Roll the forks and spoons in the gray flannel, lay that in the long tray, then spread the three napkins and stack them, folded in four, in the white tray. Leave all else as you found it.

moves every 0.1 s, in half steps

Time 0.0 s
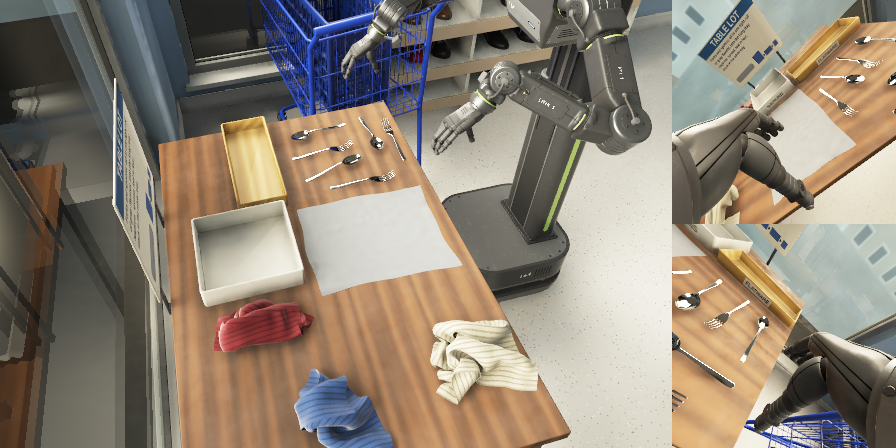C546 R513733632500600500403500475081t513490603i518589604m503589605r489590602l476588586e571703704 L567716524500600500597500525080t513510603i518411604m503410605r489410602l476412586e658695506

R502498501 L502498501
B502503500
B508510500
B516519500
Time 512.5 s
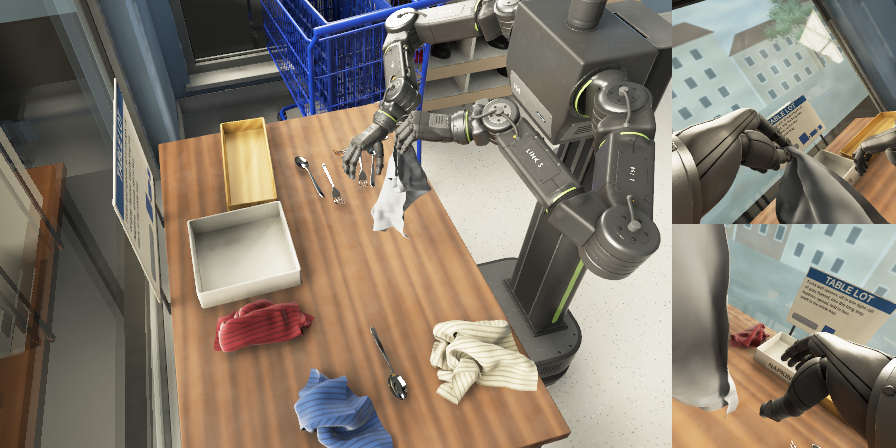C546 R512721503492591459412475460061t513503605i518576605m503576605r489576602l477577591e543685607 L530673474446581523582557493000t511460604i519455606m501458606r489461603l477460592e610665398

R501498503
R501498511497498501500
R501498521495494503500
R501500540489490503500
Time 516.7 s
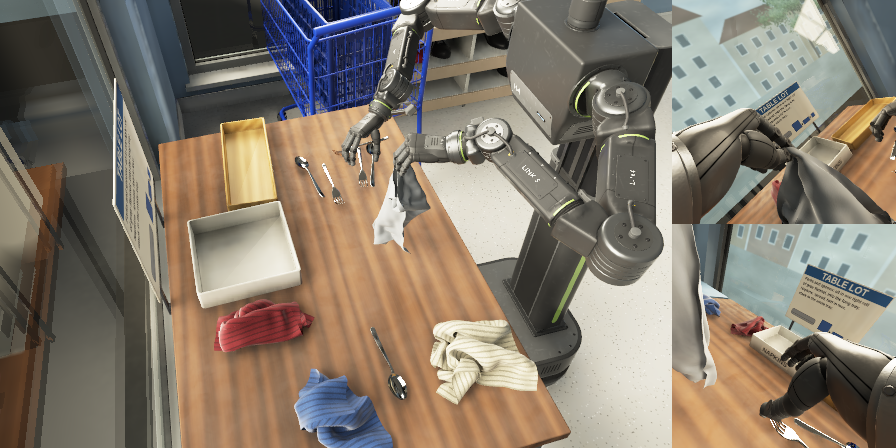C546 R512728523495591459415474453061t513503605i518576605m503576605r489576602l477577591e554680624 L530687471453585522586550492000t511460604i519455606m501458606r489461603l477460592e613669397

R509530480525516494500 L508560469500500487500
R511530480521514494500 L509558461502498486500
R509530480517510493500 L511558453502498486500
R509530478513510492500 L512558449504496487500
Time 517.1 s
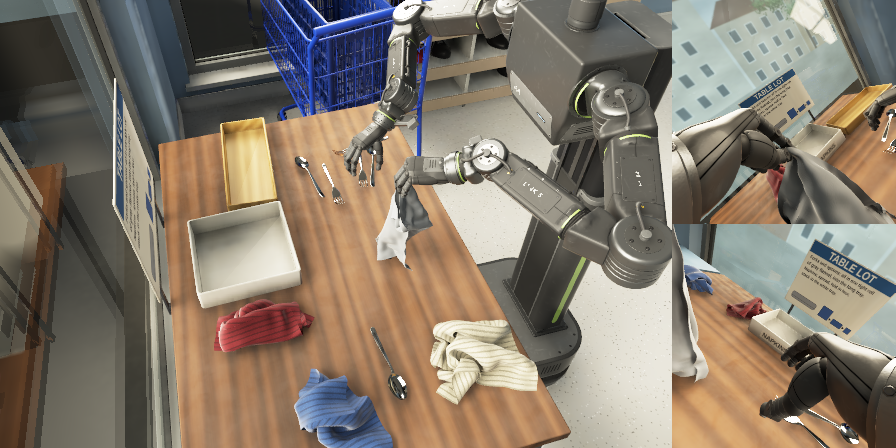C546 R513734520495596471411483458061t513503605i518576605m503576605r489576602l477577591e549684616 L531697465459589523590543493000t511460604i519455606m501457606r489461603l477460592e619669396

R509530480513508494500 L513558447504496487500
R509530480511508493500 L512556445505496485500
R511530480513508494500 L512556445503496484500
R509530480511508491500 L512556445503496484500
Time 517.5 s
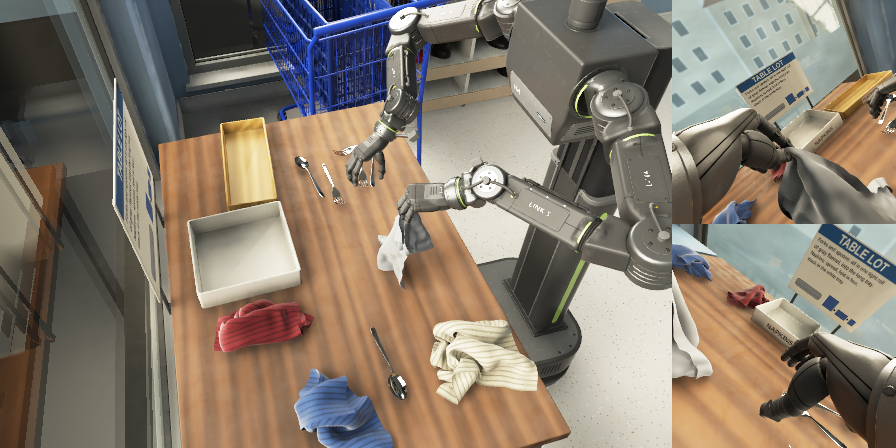C546 R514739516499598478408490461061t513503605i518576605m503576605r489576602l477577591e546687610 L533707456466591524593535496000t511460603i519455606m501457606r489461603l477460592e626669395

R509530480511508493500 L513556447504496487500
R508528482511508493500 L512550451504496489500
R509524484510506495500 L510544457504498489500
R508518488508506496500e488504471 L509534467
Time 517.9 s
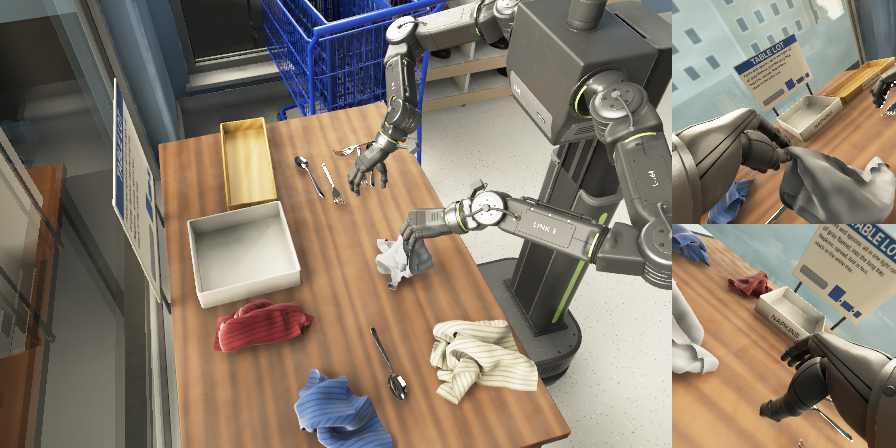C546 R516744513502599484406496465061t513503605i518576605m503576605r489576602l477577591e544690604 L535716448473593526596528499000t511460603i519455606m501457606r489461603l477460592e630668394

R504512493505504497500e492500480 L505524478502498494500
L504512489
R502502501
hold
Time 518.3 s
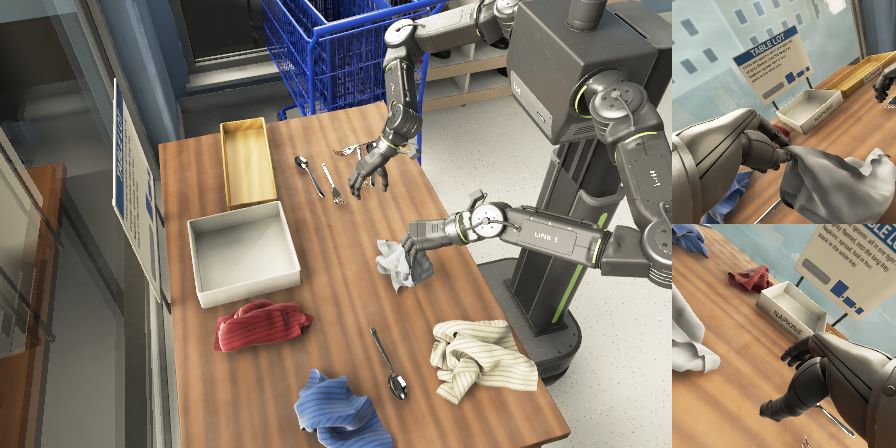C546 R516746512503599487406498467061t513503605i518576605m503576605r489576602l477577591e543690601 L535719445475593526597526500000t511460603i519455606m501457606r489461603l477460592e631668394

L503498503498500499500
hold
L501498503
hold
hold
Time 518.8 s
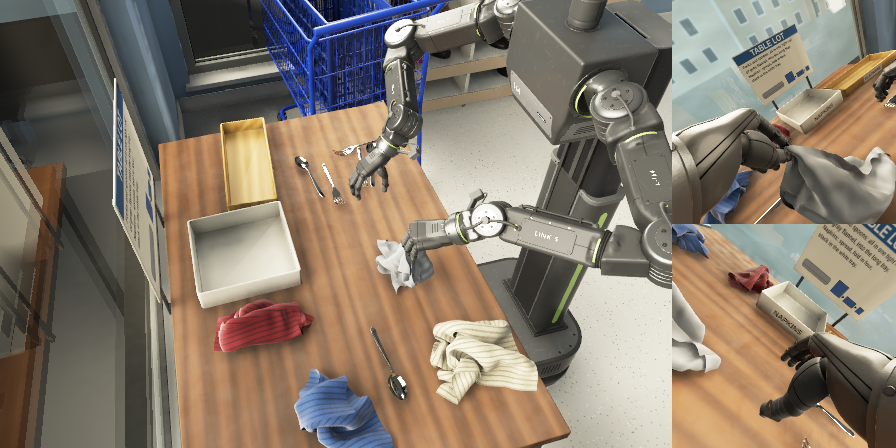C546 R516746512503599487406498467061t513503605i518576605m503576605r489576602l477577591e543690601 L535719445475593526597526500000t511460603i519455606m501457606r489461603l477460592e631668394

hold
R501498503
L501498504
hold
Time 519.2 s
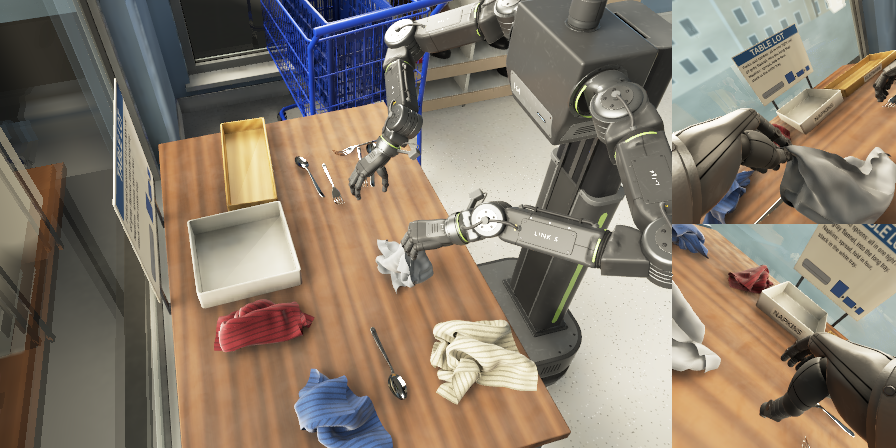C546 R516746512503599486406498467061t513503605i518576605m503576605r489576602l477577591e543690601 L535719445475593526597526500000t511459603i519455606m501457606r489461603l477460592e631668394

hold
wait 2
R501498503
R502500501t500503500i500497500m500497500r500496500l500494501
R504502495502502501500t500509500i500491500m500491500r500491500l500492501
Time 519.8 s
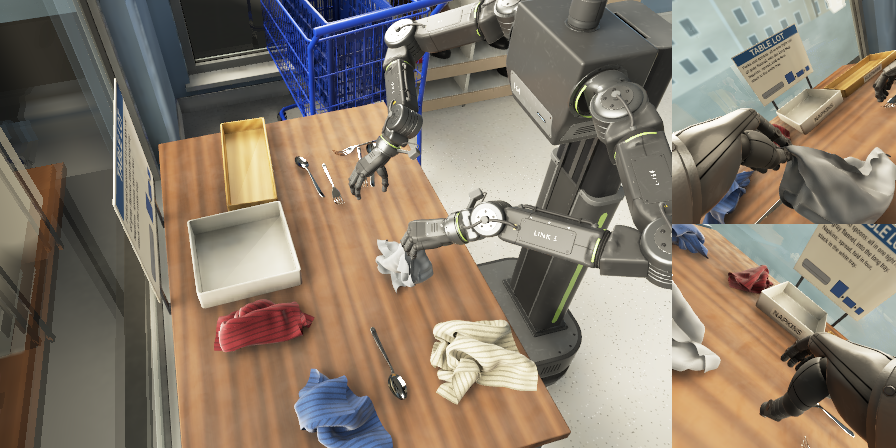C546 R516746512503599486406498467058t513504605i518574605m503574605r489574602l477574592e543690601 L535719445475593526597526499000t510459603i519455606m501457606r489461603l477460592e631668394

R508508484t500512500i500488500m500488500r500489500
R513516466506504502500t500505500i500498500m500499500r500495500
R518524453508506502500t501516498i500493499m500496499r500496500l500496500
R521530442511506504500t500502500i500497500m500497500
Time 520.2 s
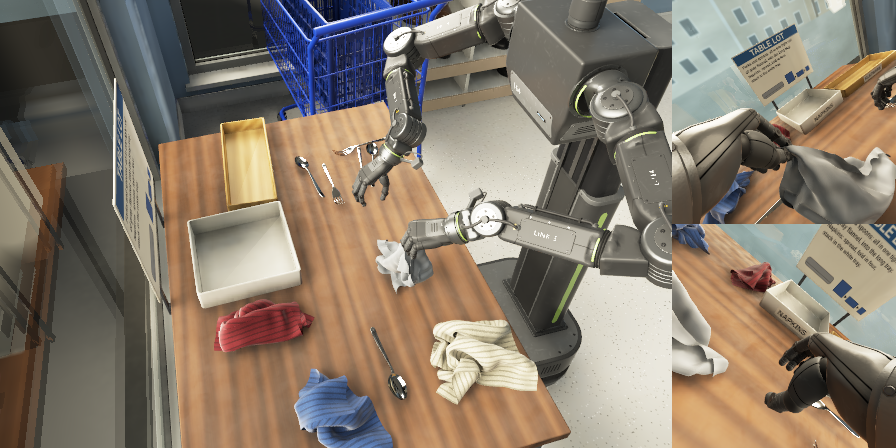C546 R518749506502599490405499469035t513518604i518565605m503567605r489566602l477567592e542693595 L535719445475593526597526500000t511459603i519455606m501457606r489461603l477460592e631668394

R525534437511506504500t500507499i500494499m500495499
R524534434511508504500t501516496i500489498m500492499e498528409
R526534435511508504500t500497500i500501500m500499500e502524410
R523532442509508503500m500501501e504522417
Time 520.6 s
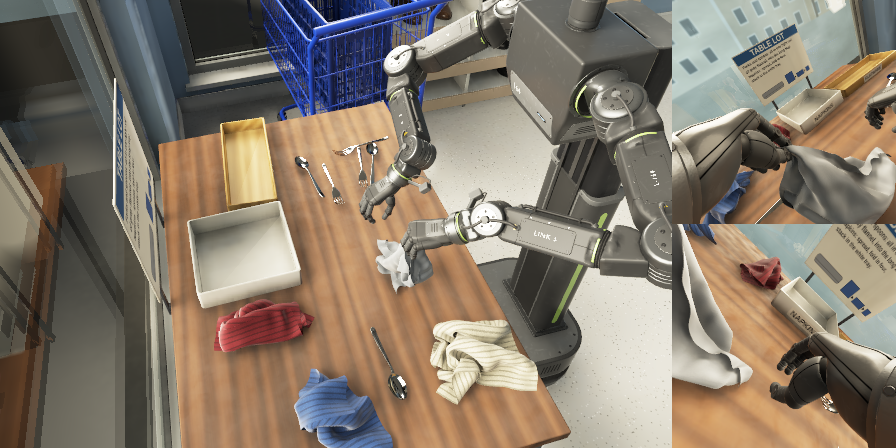C546 R521755496500600497404499473024t513523603i518559605m503561605r489565602l477566592e542698581 L535719445475593526597526500000t510459603i519455606m501457606r489461603l477460592e631668394

R518532451507506504500
R513534466
R509534480
R506534489502500501500
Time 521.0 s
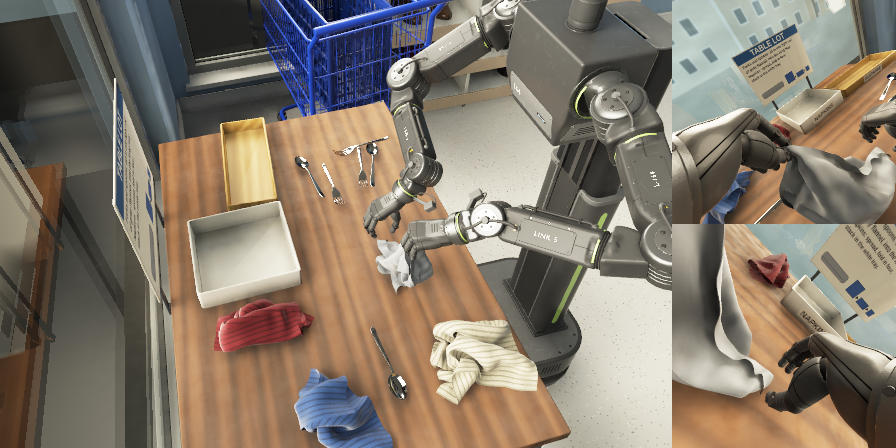C546 R523760490499600499403499475035t513515604i518563605m503563605r489564602l477566592e543702571 L535719445475593526597526500000t510459603i519455606m501457606r489461603l477460592e631668394

R504534493
R504532495500500500500
R503530497
R503524497
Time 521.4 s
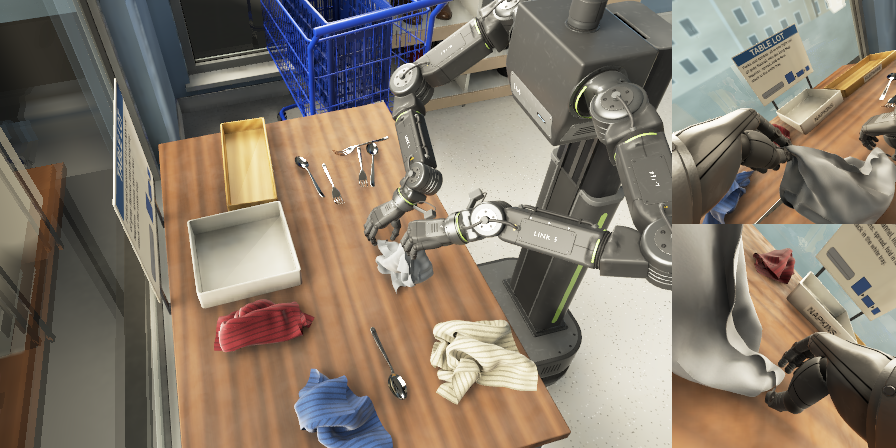C546 R524766488499600500403499475036t513515604i518564605m503563605r489564602l477566592e545704569 L535719445475593526597526500000t510459603i519455606m501457606r489461603l477460592e631668394

R503518499
hold
R501502503
hold
hold
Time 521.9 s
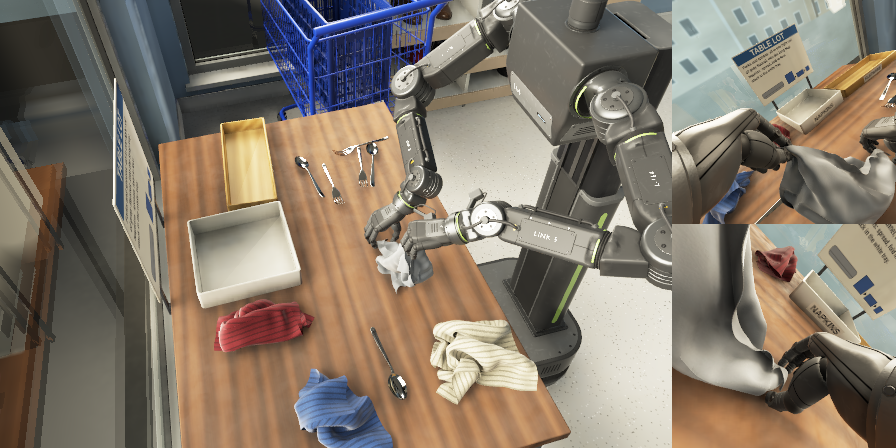C546 R524768488499600500403499475035t513515604i518564605m503563605r489564602l477566592e546705568 L535719445475593526597526500000t510459603i519455606m501457606r489461603l477460592e631668394

hold
Rt500503500i500497500m500496500r500497500l500497500
Rt500505500i500496500m500495500r500495500l500495500
Ri500496500m500495500r500495500
Rt500504500i500496500m500494500r500495500l500495500
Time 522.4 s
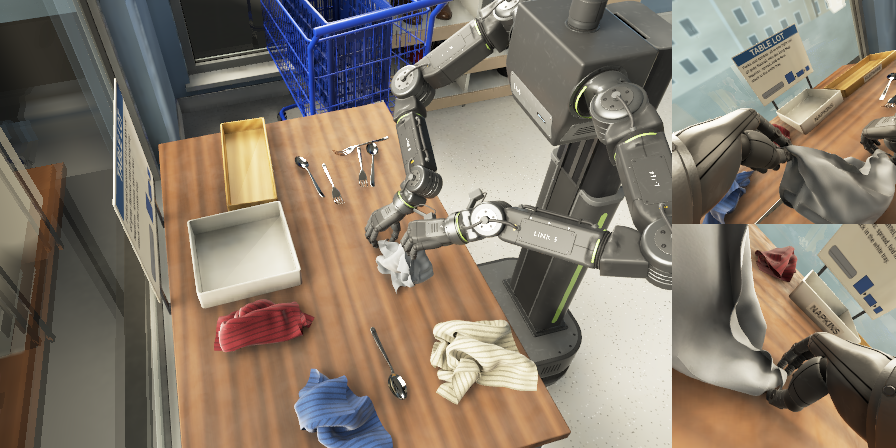C546 R524768488499600500403499475028t513519604i518560605m503559605r489560602l477562592e546705568 L535719445475593526597526500000t510459603i519455606m501457606r489461603l477460592e631668394

Rt500503500i500496500m500495500r500495500l500495500
Rt500503500i500496500m500494499r500495500l500495500
Rt499503500i500496500m500494499r500495500l500495500
Rt499503500i500496500m500495500r500495500l500494500
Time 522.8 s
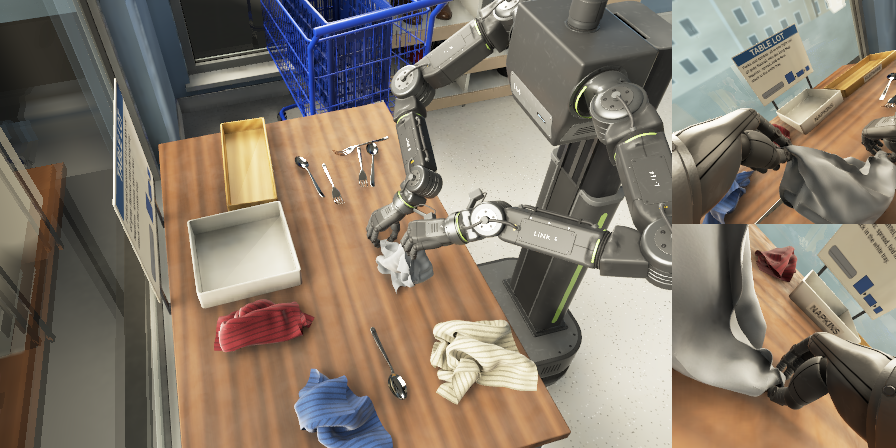C546 R524768488499600500403499475019t513522604i518555605m503552605r489554602l476556592e546705568 L535719445475593526597526500000t510459603i519455606m501457606r489461603l477460592e631668394

Rt500504500i500496500m500496500r500495500l500494500
Rt500504500i500496500m500496500r500495500l501494500
Rt500504500i500495500m500495500r500495500l501494500
Rt500504500i500495500r500495500l500494500
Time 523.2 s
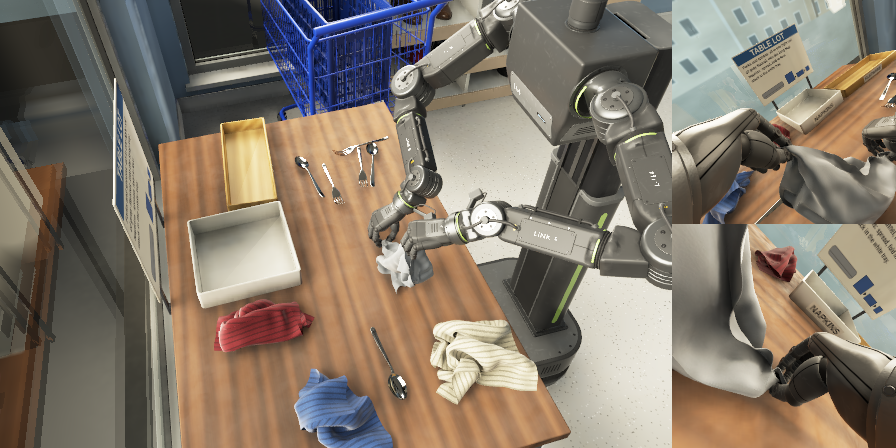C546 R524768488499600500403499475009t513527604i518550605m503546605r489548602l477548592e546705568 L535719445475593526597526500000t510459603i519455606m501457606r489461603l477460592e631668394

Rt500504500i500495500m500495500r500495500l500494500
Rt500505500i500495500m500495500r500495500l500494500
Rt500505500i500494500m500495500r500495500
Rt500506500i500494499m500495500r500495500
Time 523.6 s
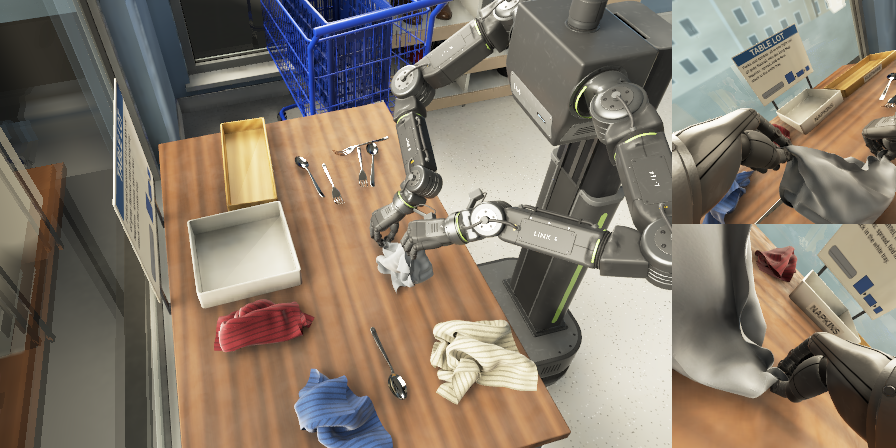C546 R524768488499600500403499475001t513530605i518546606m503541606r489542602l477541592e546705568 L535719445475593526597526500000t510459603i519455606m501457606r489461603l477460592e631668394

Rt500507499i500493498
Rt500508499i500493498
Rt500509499
Rt501512496i499495498m501496498
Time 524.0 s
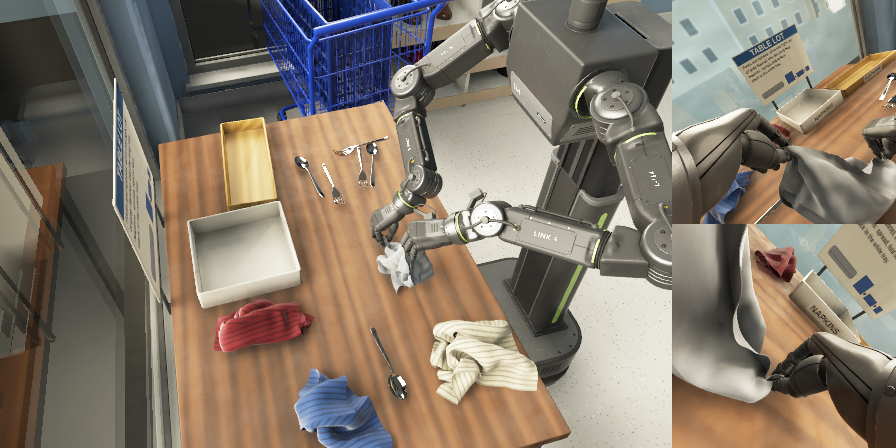C546 R524768488499600500403499475000t512531606i519543606m503540607r489539602l477540592e546705568 L535719445475593526597526500000t510459603i519455606m501457606r489461603l477460592e631668394

Rt503525489i497487494m501493495
Rt505535481i497481491m501489493
R501492504t505535480i495481490 L502498501
R500484506t505532482i494482491 L503496499
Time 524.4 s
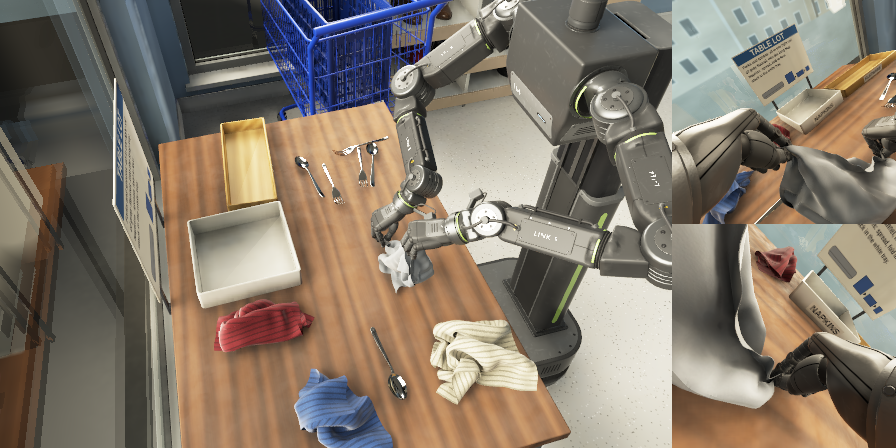C546 R524768488499600500403499475000t513537604i520542606m504539606r489539602l477540592e546705569 L535719445475593526597526500000t510459603i519455606m501457606r489461603l477460592e631668394

R496468511e486482510 L501492496
R495450515t504530482i496480490 L501488496
R493434521 L500482494
R492422525499500502500e470454528 L501478492
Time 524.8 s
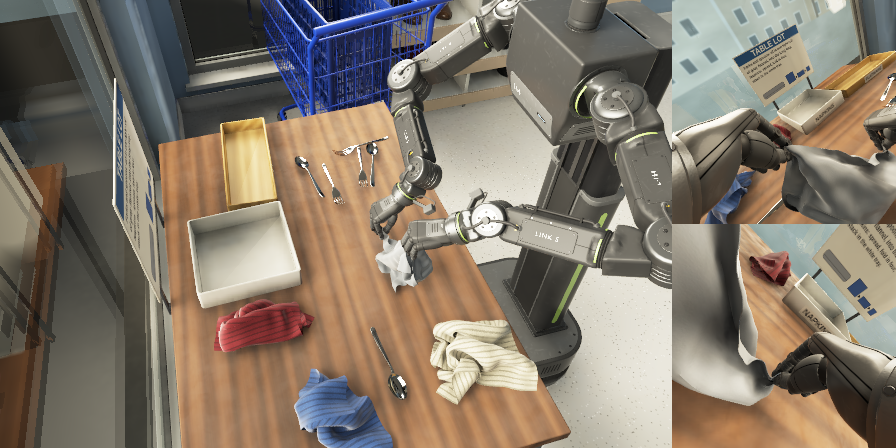C546 R523761490499600500403498475000t513539604i519543606m504539606r489539602l477540592e544702571 L535718444475593526597526500000t510459603i519455606m501457606r489461603l477460592e631667394

R493414527497498503500e462436532 L501474492501500503500
R492408531494496506500e457420536 L501470492501498504500
R491404535489494507500e458410545 L500466494
R490402537486492510500e460400550 L502460494500496506500
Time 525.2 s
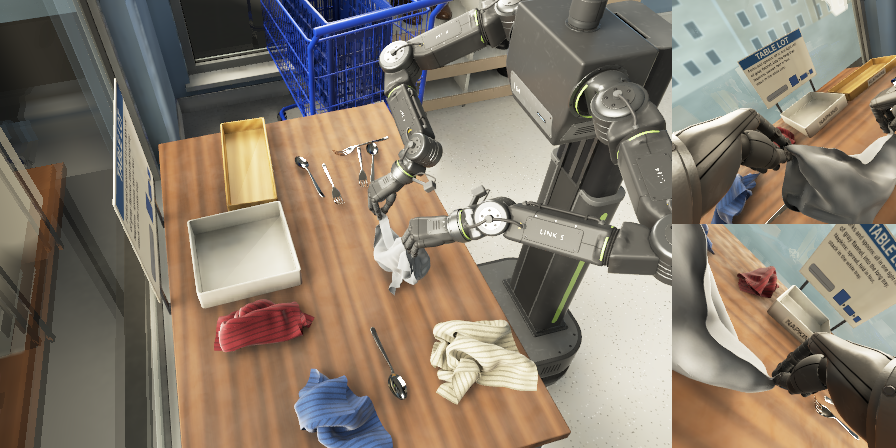C546 R521746495495600496404494473000t513539604i519544606m504540606r489539602l477540592e537690578 L535714442474593526596527500000t510459603i519455606m501457606r489461603l477460592e633665394

R489400539484490511500e467396555 L501458496499496508500
R491400541483490513500e477398558 L501456496499496508500
R491400541483490513500e489414566 L501456496499496508500
R491402541484490511500e500432570 L501454496499496508500
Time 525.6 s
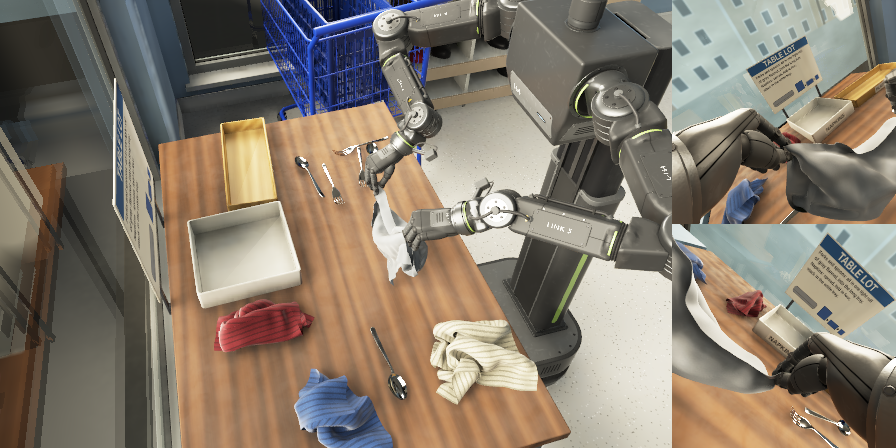C546 R519730500488598486406484469000t513539604i519544606m504540607r489539602l477540592e533674587 L535707441469592525595531502000t511459603i519455606m501457606r489461603l477460592e636663394

R491402541484490511500e509444575 L501456496499496508500
R491402539483488513500e515450575 L501456498499496508500
R489400541483488513500 L501456496499496508500
R489400539482490515500 L501456496499496508500
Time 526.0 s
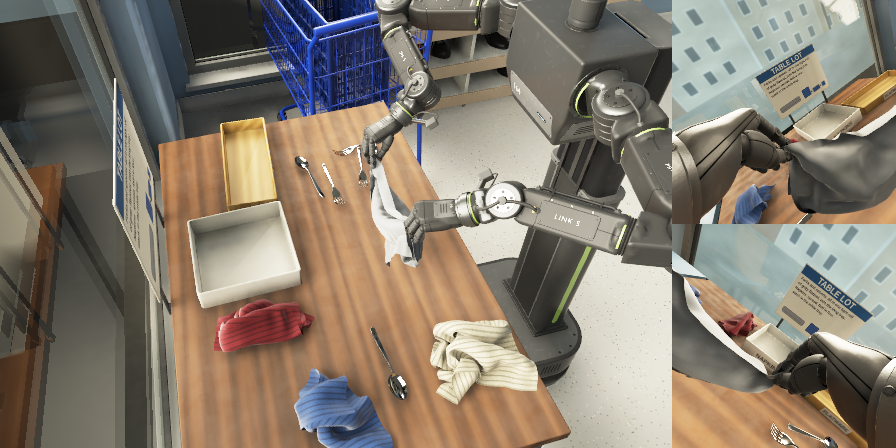C546 R517713507482595476410474465000t513539604i519543606m504540607r489539602l477540592e535665600 L534699440464590524593536504000t510459603i519455606m501457606r489461603l477460592e638661394

R489400539483490513500 L501456496499496508500
R491404539483490513500 L501456496499496508500
R490410537484490511500 L501458496499496508500
R491420533486492512500 L501464496
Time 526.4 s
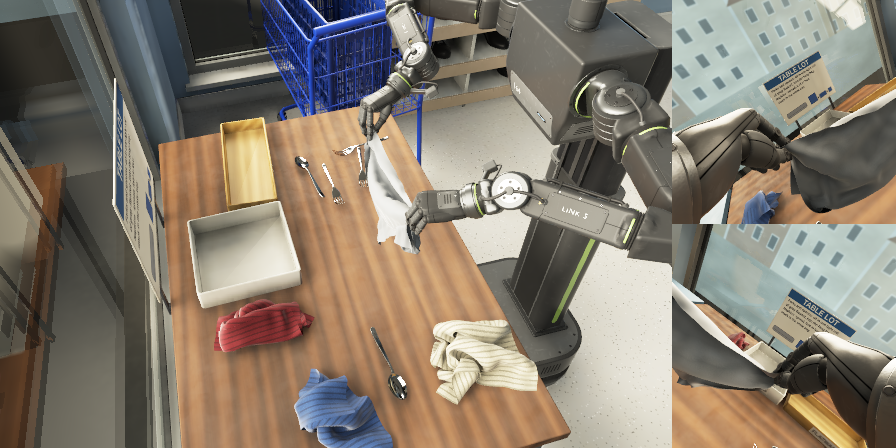C546 R515697512477591466414464463000t513539604i519543606m504540607r489539602l477540592e541659612 L534692439460589523591540506000t510459603i519455606m501457606r489461603l477460592e639660394

R494440525489494509500 L501472498501498504500
R496458518491496508500 L501480498
R499478510
R501490504497498501500 L503494499499500502500
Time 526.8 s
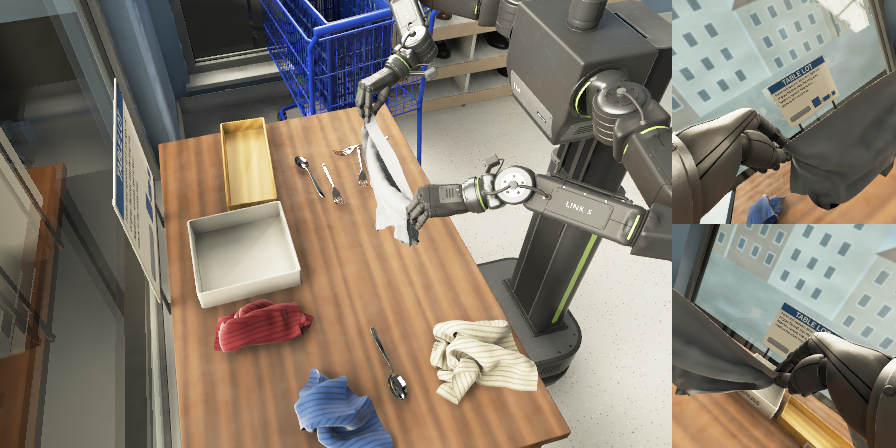C546 R514689515474588460417458463000t513540603i519544606m504541607r489539602l477540592e544657618 L534688438458588523591541507000t510459603i519455606m501457606r489461603l477460592e640659394

R501496503
hold
hold
hold
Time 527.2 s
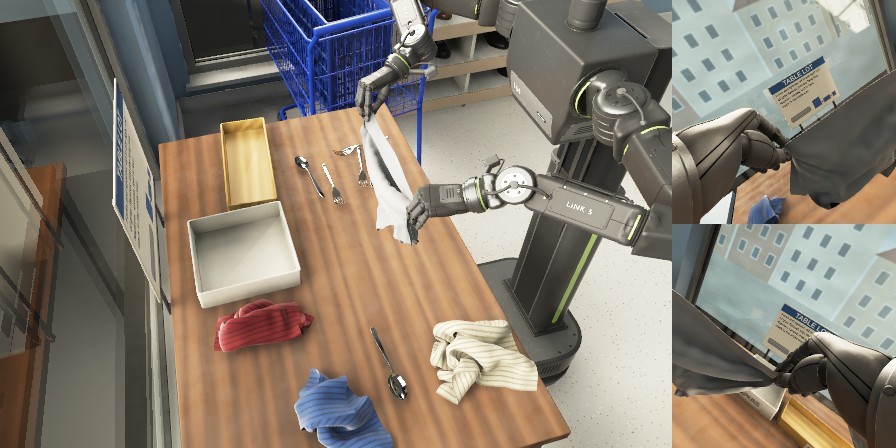C546 R514688515474588460417458462000t513540603i519544606m504540607r489539602l477540592e545657618 L534688438457588523590542507000t510459603i519455606m501457606r489461603l477460592e640659394

hold
hold
hold
hold
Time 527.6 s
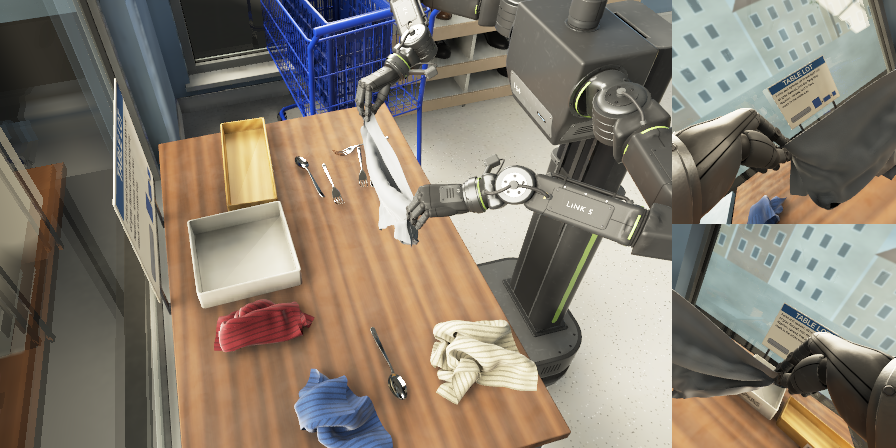C546 R514688515474588460417458462000t513540603i519544606m504540607r489539602l477540592e545657618 L534688438457588523590542507000t510459603i519455606m501457606r489461603l477460592e640659394

hold
hold
hold
hold
hold
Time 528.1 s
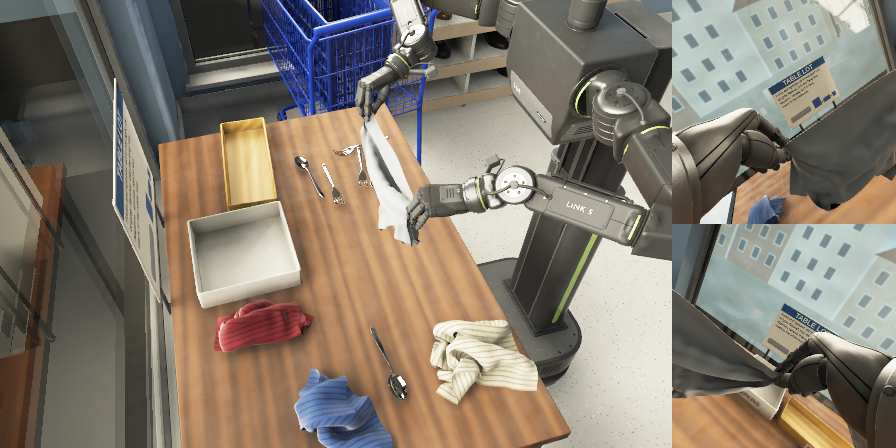C546 R514688515474588460417458462000t513540603i519544606m504541607r489539602l477540592e545657618 L534688438457588523590542507000t510459603i519455606m501457606r489461603l477460592e640659394

hold
hold
hold
hold
hold
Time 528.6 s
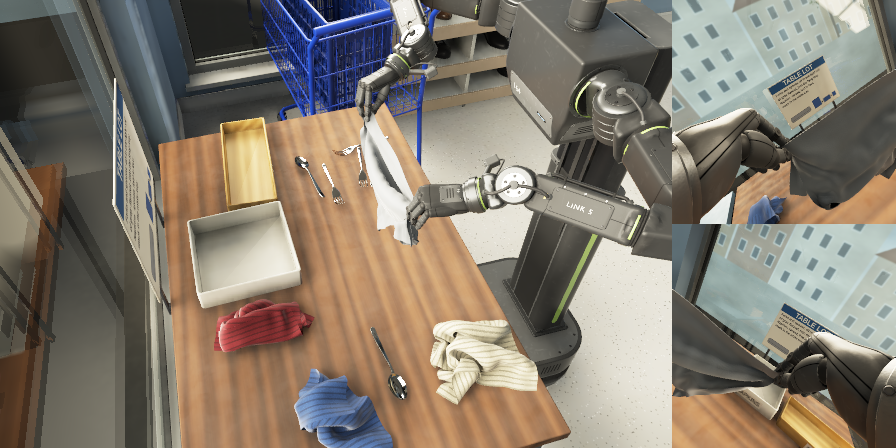C546 R514688515474588460417458462000t513540603i519544606m504541607r489539602l477540592e545657618 L534688438457588523590542507000t510459603i519455606m501457606r489461603l477460592e640659394

hold
hold
hold
hold
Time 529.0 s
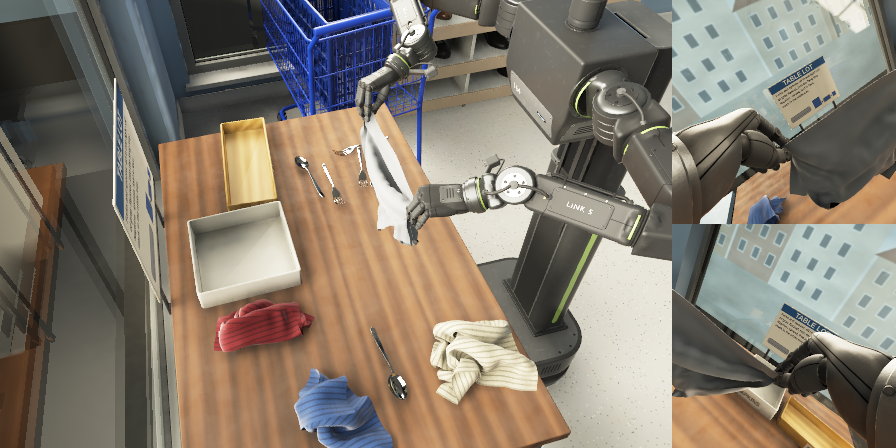C546 R514688515474588460417458462000t513540603i519544606m504541607r489539602l477540592e545657618 L534688438457588523590542507000t510459603i519455606m501457606r489461603l477460592e640659394

hold
hold
hold
hold
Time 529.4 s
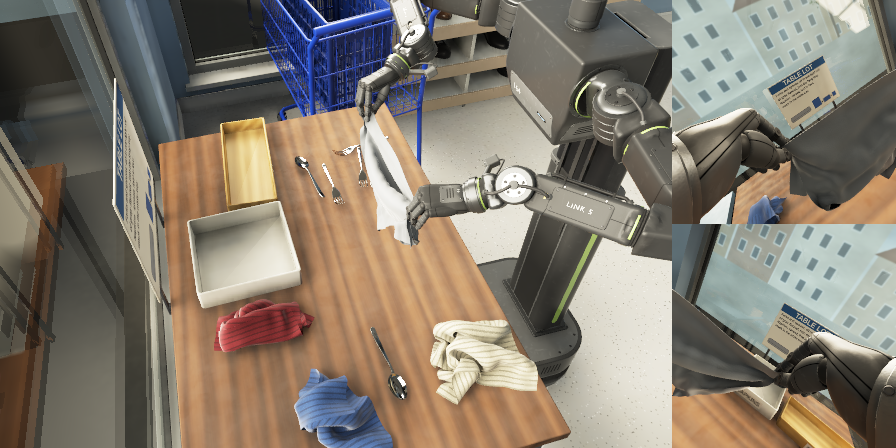C546 R514688515474588460417458462000t513540603i519544606m504541607r489539602l477540592e545657618 L534688438457588523590542507000t510459603i519455606m501457606r489461603l477460592e640659394

hold
hold
hold
hold
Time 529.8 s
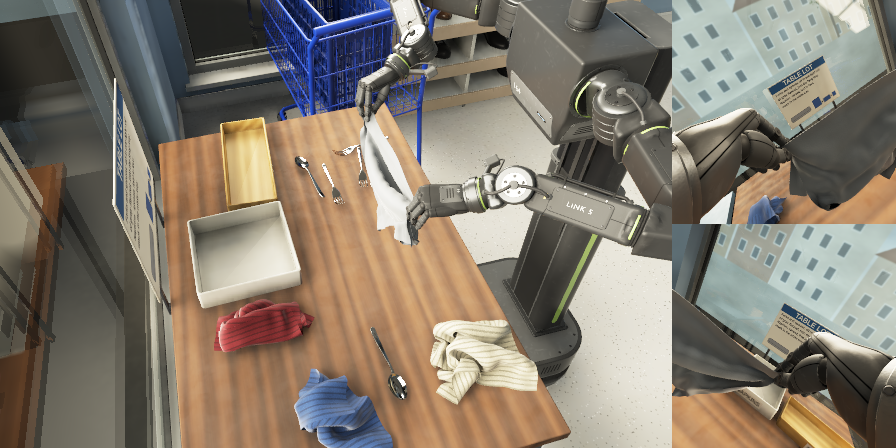C546 R514688515474588460417458462000t513540603i519544606m504541607r489539602l477540592e545657618 L534688438457588523590542507000t510459603i519455606m501457606r489461603l477460592e640659394

hold
hold
hold
hold
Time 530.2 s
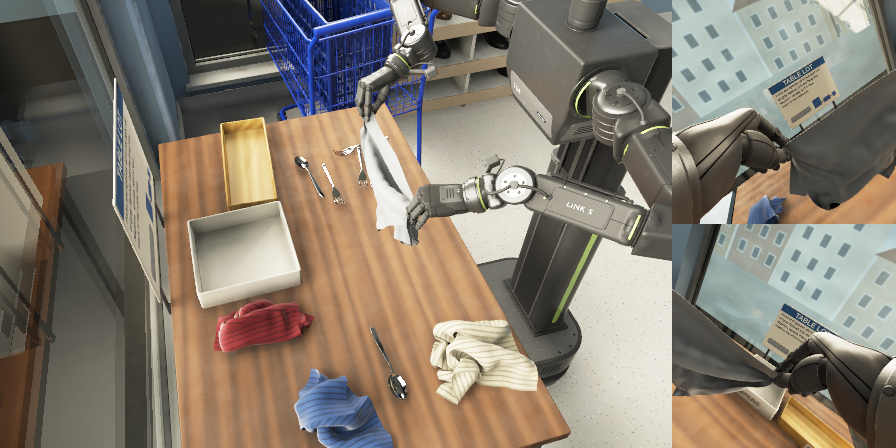C546 R514688515474588460417458462000t513540603i519544606m504541607r489539602l477540592e545657618 L534688438457588523590542507000t510459603i519455606m501457606r489461603l477460592e640659394

hold
hold
hold
hold
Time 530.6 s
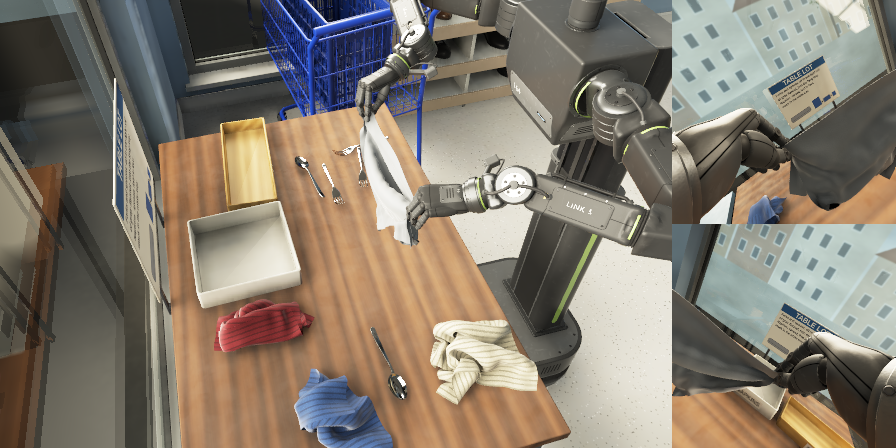C546 R514688515474588460417458462000t513540603i519544606m504541607r489539602l477540592e545657618 L534688438457588523590542507000t510459603i519455606m501457606r489461603l477460592e640659394

hold
hold
hold
hold
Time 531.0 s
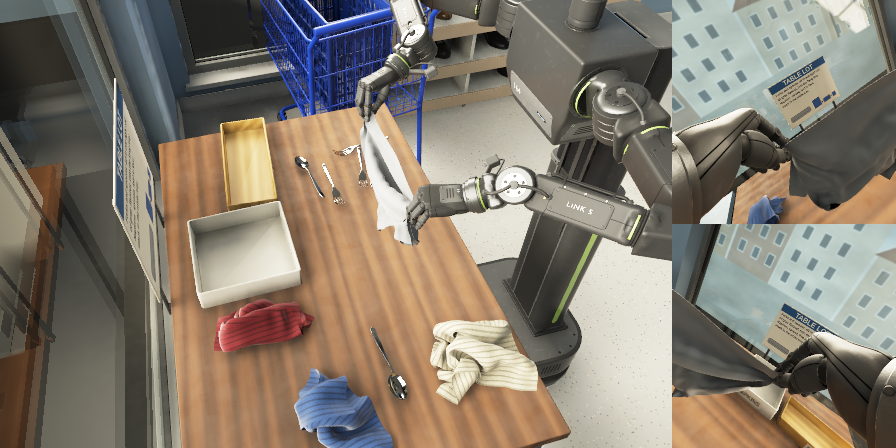C546 R514688515474588460417458462000t513540603i519544606m504541607r489539602l477540592e545657618 L534688438457588523590542507000t510459603i519455606m501457606r489461603l477460592e640659394

hold
R499508502 L499506502
R496518501501500498500 L496518501499500497500
R490536499504500495500 L489536501498500493500
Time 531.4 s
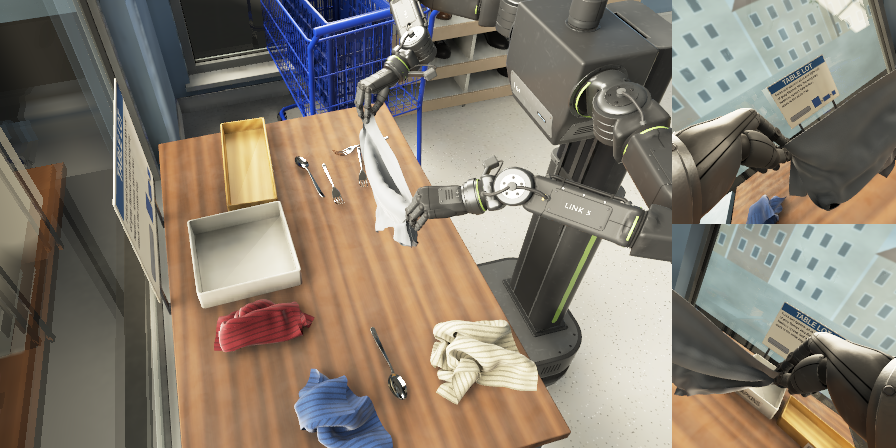C546 R513690515474588460417459462000t513540603i519544606m504541607r489539602l477540592e545658618 L533690438458588522591541507000t510459603i519455606m501457606r489461603l477460592e640659394

R484552497507502492500 L484552499499498491500
R477570494509502490500 L475570498498498487500
R473582493510502489500e485524476 L472582497498498487500
R470588494510502489500e485526474 L472590497497498484500
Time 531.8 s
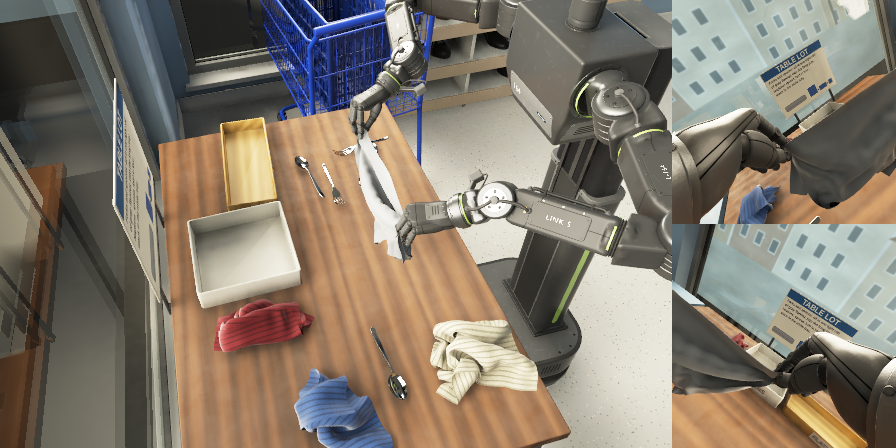C546 R509702514479591465415466461000t513540603i519544606m504541607r489539602l477540592e543661615 L529702437464591521593535507000t510459603i519455606m501457606r489461603l477460592e634663394

R472592495510502489500e485526474 L472590497497498484500
R480590498510502489500 L479590499497498484500e452526505
R488588498509502490500 L487588502496498486500
R501586503509502490500 L500584506496498488500
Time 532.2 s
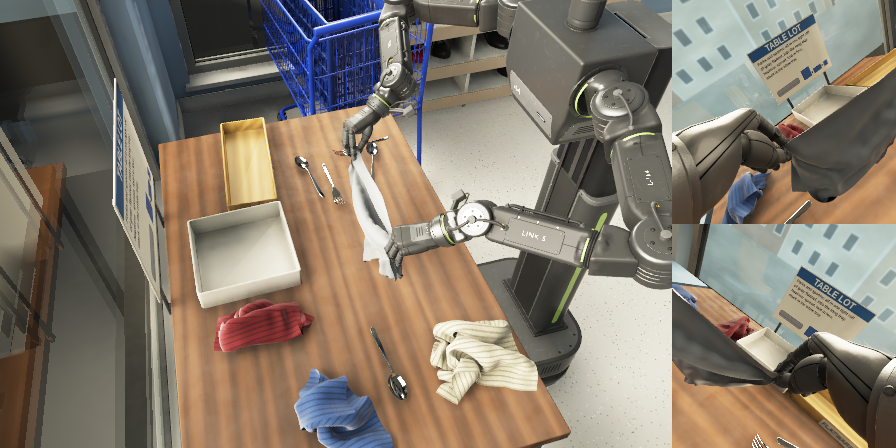C546 R506717514485594470412474460000t513540603i519544606m504541607r489539602l477540592e540666611 L526717437472594519596526508000t510459603i519455606m501457606r489461603l477460592e626668395

R515582507508500490500 L514582509496498488500
R526580511507500492500 L525580513497500489500
R532580513507500492500 L532578513497500489500
R535578514507502492500e503534491 L533578515497500489500
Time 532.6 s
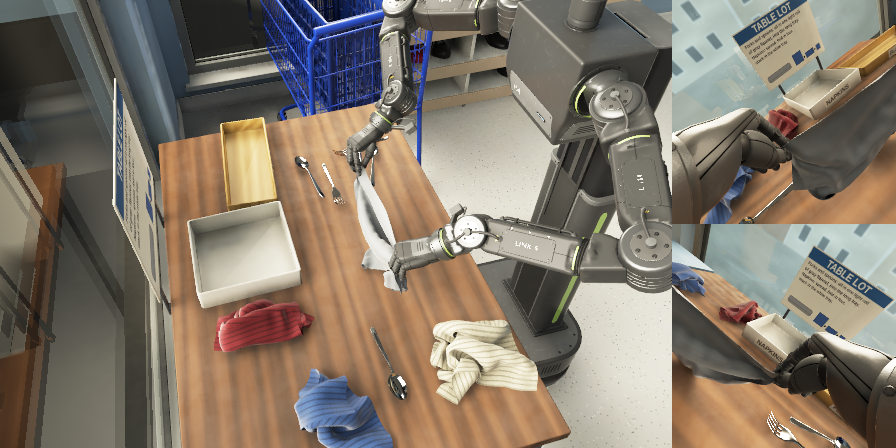C546 R510731515490596474411480459000t513540603i519544606m504541607r489539602l477540592e541673609 L529731439479596518598520508000t510459603i519455606m501457606r489461603l477460592e624672396

R535578514507500492500e504532493 L535576516497498489500
R537574514507500492500e504530493 L537574514497498489500
R541570516507498492500e508530496 L541572516497500491500
R549562518507494492500e509526499 L547566518497500491500
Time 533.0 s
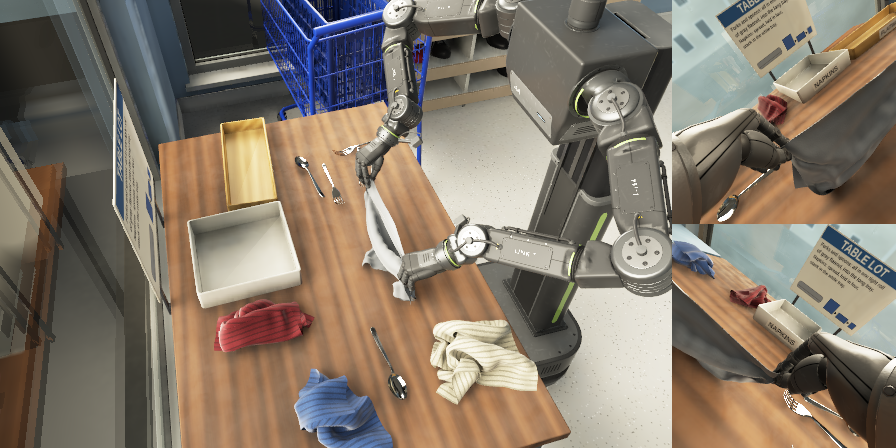C546 R516744517495597478410486458000t513540603i519544606m504541607r489539602l477540592e542678608 L536744441485597516599514508000t510459603i519455606m501457606r489461603l477460592e624677397

R553556517509490492500 L553560519497500489500
R559550519509488492500 L558554521499500489500
R561546520509488492500 L562550523499500489500
R563544521507486492500 L562548523497500489500
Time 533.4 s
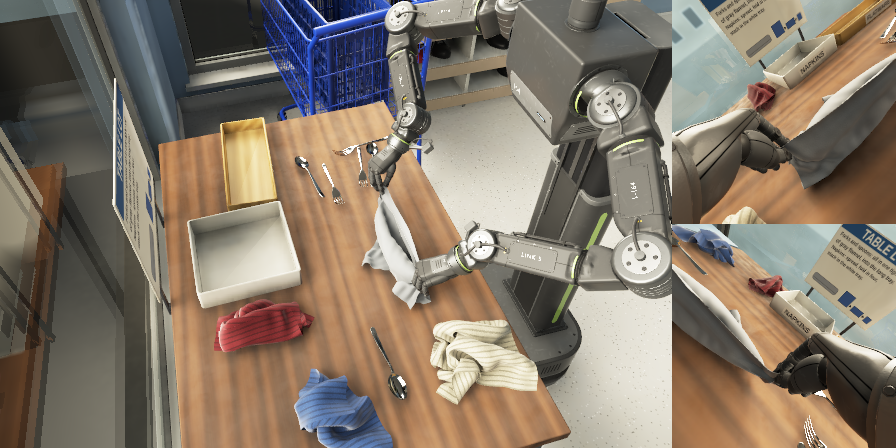C546 R525752520500598483413492452000t513540603i519544606m504541607r489539602l477540592e544682609 L545753444490598515599508508000t510459603i519455606m501457606r489461603l477460592e626680397

R563542521507486492500 L562548523497500489500
R558538521506486494500e508510507 L556544521497500491500
R551534519506488494500 L551538519499500491500
R537526514506490496500 L540528513
